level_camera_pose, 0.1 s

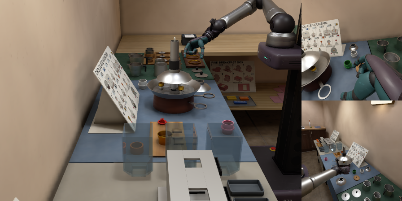R 224 466 1712, -18 70 -69, -97 -1 25, 50, tips 15 2 124, 15 91 125, 6 44 74, -10 41 66, -21 40 59. Base. Camera 642, 0 39 92, 100 1 0
R556617678482570431403499525050t500500500i500500500m500500500r500500500l500500500 B500500500

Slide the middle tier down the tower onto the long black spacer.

R564631675482570431403500525050
